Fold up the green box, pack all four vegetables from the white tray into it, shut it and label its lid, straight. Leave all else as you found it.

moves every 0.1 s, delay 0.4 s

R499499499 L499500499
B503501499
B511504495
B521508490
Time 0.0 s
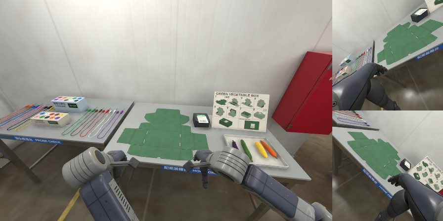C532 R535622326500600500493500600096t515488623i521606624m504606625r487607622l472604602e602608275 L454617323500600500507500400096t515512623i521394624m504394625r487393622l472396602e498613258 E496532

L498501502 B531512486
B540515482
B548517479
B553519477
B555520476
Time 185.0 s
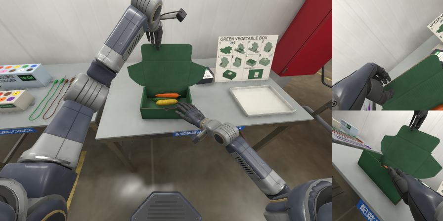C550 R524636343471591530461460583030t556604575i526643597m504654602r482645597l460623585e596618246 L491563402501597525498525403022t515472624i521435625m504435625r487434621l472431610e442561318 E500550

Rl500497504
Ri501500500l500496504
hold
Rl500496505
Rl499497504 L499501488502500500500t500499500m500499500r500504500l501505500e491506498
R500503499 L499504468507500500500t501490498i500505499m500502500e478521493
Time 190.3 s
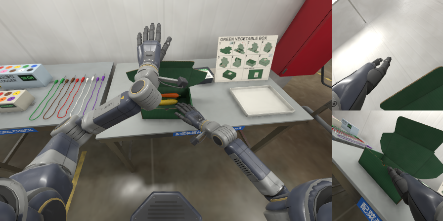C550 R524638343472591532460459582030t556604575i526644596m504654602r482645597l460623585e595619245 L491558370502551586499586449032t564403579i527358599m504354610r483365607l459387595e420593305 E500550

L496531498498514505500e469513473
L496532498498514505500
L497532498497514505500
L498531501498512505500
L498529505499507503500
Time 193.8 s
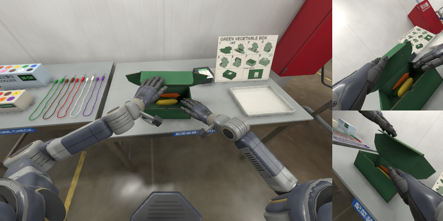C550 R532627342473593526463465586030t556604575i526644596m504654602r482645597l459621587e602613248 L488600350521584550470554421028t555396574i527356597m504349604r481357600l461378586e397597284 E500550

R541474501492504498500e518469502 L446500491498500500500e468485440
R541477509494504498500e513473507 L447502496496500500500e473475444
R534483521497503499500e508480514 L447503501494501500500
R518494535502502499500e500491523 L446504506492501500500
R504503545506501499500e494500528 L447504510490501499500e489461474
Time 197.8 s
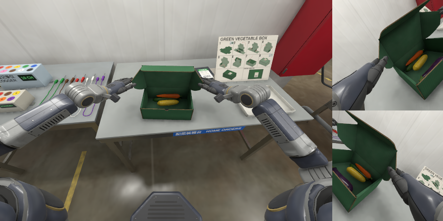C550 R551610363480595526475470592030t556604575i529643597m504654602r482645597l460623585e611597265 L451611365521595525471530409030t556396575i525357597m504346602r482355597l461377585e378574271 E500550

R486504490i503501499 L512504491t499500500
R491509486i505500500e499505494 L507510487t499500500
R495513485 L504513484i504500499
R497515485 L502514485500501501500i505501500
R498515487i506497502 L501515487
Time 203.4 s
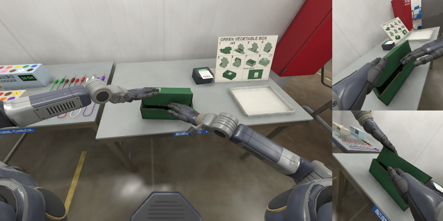C550 R515627334467594511457474587030t556604575i527643596m504654602r483644599l460623585e609600265 L477612350534594493450512414029t555396574i526357597m504348603r482355597l461377585e384554286 E500550

R524485469500501500500r500503497e520485466 L500516494501500500500l499501501
R534479479500502499500r502502499 L501517494501500500500i500499499
R541476496 L501517495501500500500i501499498m500500499r500502503l499502502
R544474507500502499500 L500516498501500500500m500501500
R545473511500503499500 L500515498501500500500m500501500r500503503
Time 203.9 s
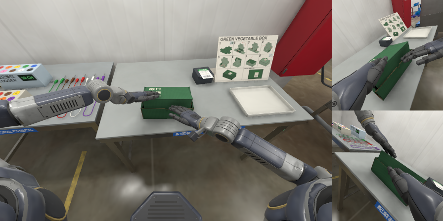C550 R517627329467594511457475587030t556604575i527643596m504654602r480643598l460623585e611600259 L478617348533594488449507414030t555396574i526356597m504346601r483354596l460377584e385555286 E500550

R545473510499502499500 L500512498502500500500i500499498m500499500r500505505
R544473509499502499500 L500509498i500499498m500499500r500504503
R544473510500502499500 L500507498500500500500i500498497r500502502e501500502
R540476509500502499500 Li500498497l500499500e500499501
R524485505 L500491499r499502503
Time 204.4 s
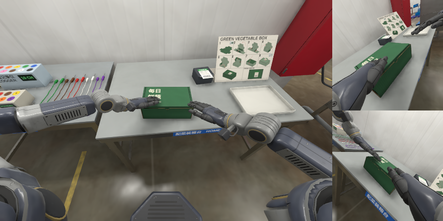C550 R539614327469594513461475589030t556604575i527643596m504654602r482645597l460623585e623581244 L477625347533594492449510414029t555396574i527357598m504347602r483354597l460378586e384560286 E500550

R508495501 L499479499l501500500
L491472499501499500500r500501500
L482471498502499500500r500499499e489485482
L471473498503499501500r500498498e486488475
L464477497504499501500e485496469
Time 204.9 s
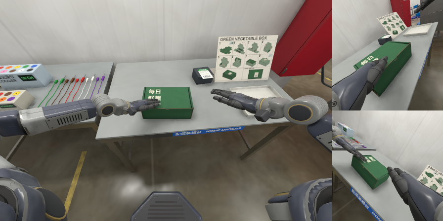C550 R560602331471595513463476590030t556604575i527643596m504654602r482645597l460623585e625572235 L477628347534594493450512415029t555396574i527359600m504347602r483355597l459377585e384560285 E500550

L461480497504499501500
L461481497503498501500
L462480498503498500500
L464481498504499500500
Re501500501 L478488498e496501483
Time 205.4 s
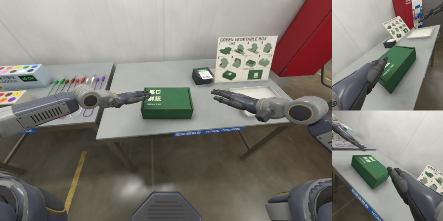C550 R560603331471595513463476590030t556604575i527643596m504654602r482645597l460623585e624572235 L465613346533594498451515414029t555396574i526359600m504346602r482355597l460377585e378555274 E500550

L493496499e499496496
Le500497501
hold
hold
hold
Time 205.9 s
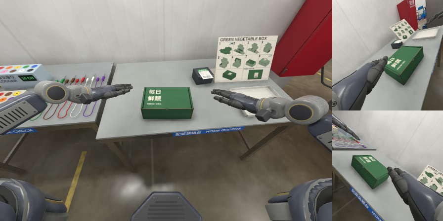C550 R560602331471595513463476590030t556604575i527643596m504654602r482645597l460623585e625571235 L447603346532595505453521414029t555396574i526359600m504346602r482355597l460377585e373558258 E500550

hold
R499499498
L499499499
hold
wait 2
B504502504
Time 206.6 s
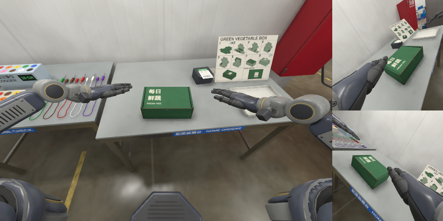C550 R560601331471595513463476590030t556604575i527643596m504654602r482645597l460623585e625571235 L447603346532595505453520414029t555396574i526359600m504346602r482355597l460377585e372556258 E500550

B514509515
L499501500 B526517527
B532521534
B529519530
B517511517
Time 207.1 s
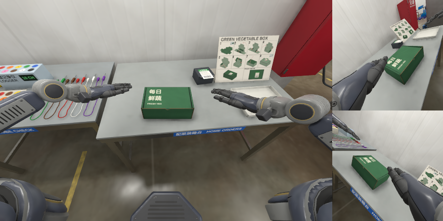C550 R560601332471595513463476590030t556604575i527643596m504654602r482645597l460623585e625571235 L447602346532595505453520414029t555396574i526359600m504346602r482355597l460377585e372557259 E500550

hold
hold
hold
hold
hold
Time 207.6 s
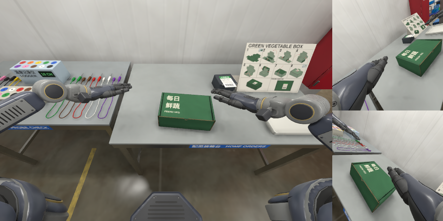C550 R561602330472595512463478590030t556604575i527643596m504654602r482645597l460623585e627571232 L447604345533594504453520414029t555396574i526359600m504346602r482355597l460377585e374556255 E500550

hold
hold
hold
hold
hold
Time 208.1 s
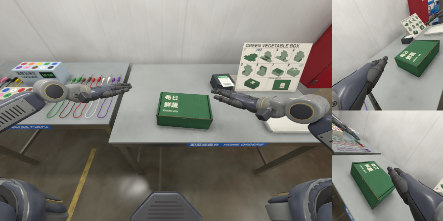C550 R560601331471595513463477590030t556604575i527643596m504654602r482645597l460623585e625571235 L447603346532595504453520414029t555396574i526359600m504346602r482355597l460377585e372557258 E500550

Rt504498501i499498503m500498502
Rt520479513i495490512m499478517r500488510l500498502
Rt520450532i491476521m499425520r502449523l503474517
Rt495423544i490468522m501399485r506409502l512434512
Rt451411537i493473515m503421454r507414461l517423481
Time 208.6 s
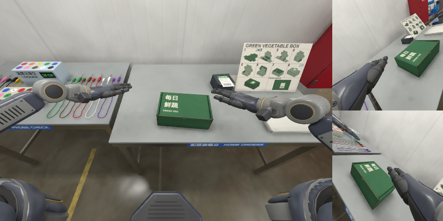C550 R560601331471595513463476590030t556604575i527643596m504653602r482645597l460623585e625571235 L447603346532595505453520414029t555396574i526359600m504346602r482355597l460377585e372556258 E500550

Rt443432518i497485507m502467455r505451448l512447461
Rt464465503l509483467
Rt488484497m500499494l504499486
Rt492498499i500499500m500500498r500500497l501501493
R507500509504502500500t493509500i500491502r500500498
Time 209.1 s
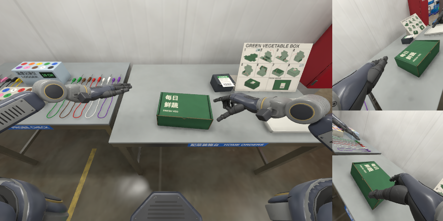C550 R560601331471595513463476590038t558527621i516611621m505549596r488552601l470556597e625571235 L447603346532595505453520414029t555396574i526359600m504346602r482355597l460377585e372556258 E500550

R519501524509505500500t495514501i500488502
R526502533513506500500t498512500i500484501
R528502535514507500500t499510500i500488500e495520504
R528501535514507501500t500510500i500490500e495519505
R528501535515507501500t500512500i500489500e494520506
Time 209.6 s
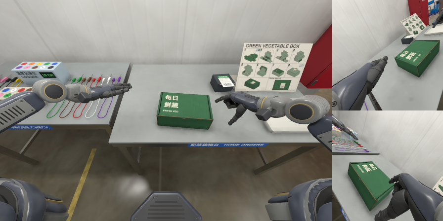C550 R563601335472594518465473590060t516497625i515600625m506543574r490540566l479539560e625572235 L447603346532595505453520414029t555396574i526359600m504346602r482355597l460377585e372556258 E500550

R528502535515508500500t500510500i500488500e492523509
R527502535514508500500t500509500i500489500
R527502535514507500500t500508500i500495500
R527502535515507500500t500502500i500495500
R528501536515508500500t500503500
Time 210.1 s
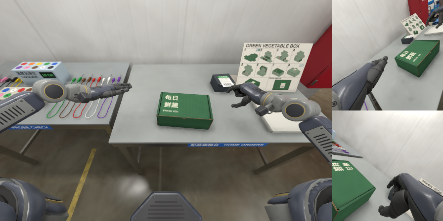C550 R578602355475586545477450583032t515515625i515580626m506543574r490540566l479539560e622583237 L447603346532595505453520414029t555396574i526359600m504346602r482355597l460377585e372557258 E500550

R528501536514508500500t500506498i500491498m500500499l500500499
R527502536514507500500t500501499i499498499m501500500l500499500
R527503535515507500500t500501500i499501500m500500501
R519503525511506500500t500498501m500500501
R508502510
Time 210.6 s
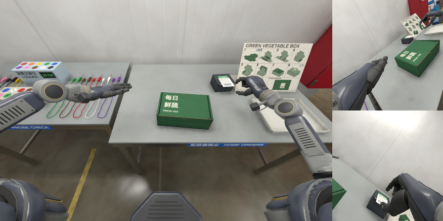C550 R594603376483570569487429569019t515523625i516570626m506543574r490540566l479539560e614598246 L447603346532595505453520414029t555396574i526359600m504346602r482355597l460377585e372556258 E500550

hold
hold
hold
hold
hold
